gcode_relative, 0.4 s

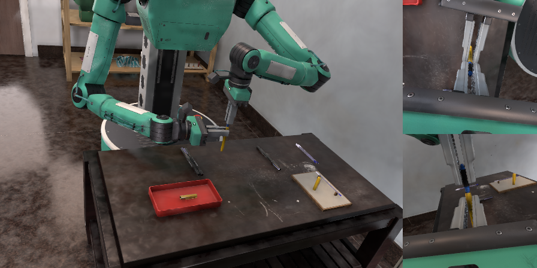R 472 38 112, 16 99 0, 99 -16 -1, 9. L 474 45 160, 0 -1 -100, -99 16 0, 7. Base. Camera 1274 -465 641, -76 40 -51, 37 91 17

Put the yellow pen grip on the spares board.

T1 G91 G1 X0.0 Y0.0 Z0.0 A0.0 B0.0 C0.0 S0.1
T2 G91 G1 X0.1 Y2.6 Z27.9 A0.0 B0.0 C0.0 S0.0
